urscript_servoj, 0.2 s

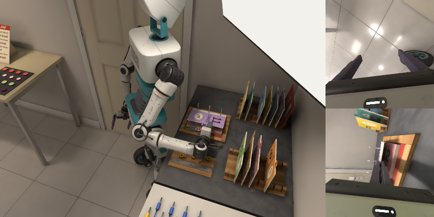R joints -40 9 48 112 -70 88 -1, 256 -309 881, 63 74 -24, -15 -18 -97, 4. L joints -24 20 -49 32 36 -16 -72, -181 328 393, -34 0 -94, 94 3 -34, 128. Torso joints 385. Base. Camera -300 -1128 1860, 24 71 -67, 94 -34 -2
servoj([-0.6946, 0.1649, 0.8382, 1.9540, -1.2165, 1.5330, -0.0189]) # right
rq_move(248) # right
servoj([-0.4224, 0.3559, -0.8635, 0.5546, 0.6306, -0.2872, -1.2514]) # left
rq_move(0) # left
set_torso([0.385])
set_base([0.000, 0.000, 0.0000])

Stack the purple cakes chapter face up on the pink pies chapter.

rq_move(172) # right
set_base([0.000, 0.000, -0.0003])
